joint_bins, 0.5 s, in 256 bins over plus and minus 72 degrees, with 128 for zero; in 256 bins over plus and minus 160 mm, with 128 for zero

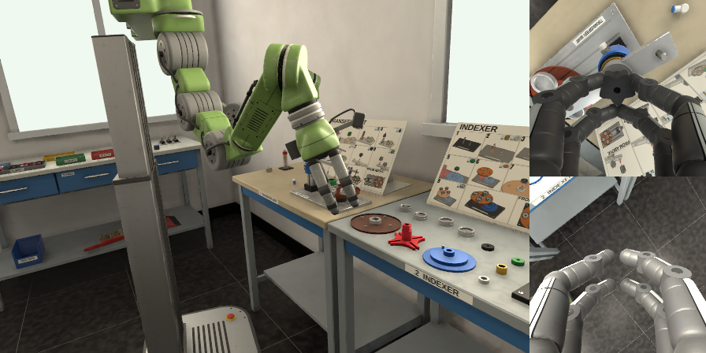R joints 70 23 24 83 134 145 169, 316 -696 239, 29 -22 -93, -36 -93 10, 4, tips 18 -10 147, 18 10 147, -18 10 147, -18 -10 147. L joints -17 7 57 53 63 -151 -32, 546 53 188, 3 -1 -100, 38 93 1, 20, tips 19 16 146, 18 -20 147, -18 -6 142, -18 6 142. Torso joints 764. Base. Camera 63 -1243 455, 20 94 -26, 97 -23 -8

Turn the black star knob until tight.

128 129 125 130 129 127 129 8 128 128 128 128 128 128 128 128 128 128 128 128 128 125 134 122 129 130 20 10 128 128 128 128 128 128 128 128 128 128 128 128 132 128 128 128
